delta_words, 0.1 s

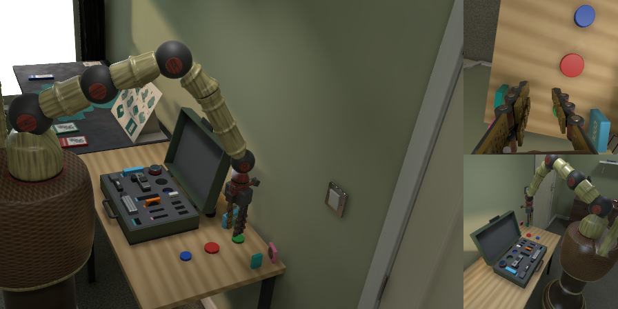R 117 1065 1395, 0 100 1, -70 0 71, 34. Base. Camera 1209, 5 48 87, 99 -10 0

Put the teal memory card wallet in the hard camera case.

R right 52 down 10 near 22 cw 8 tipright 1 B500500500
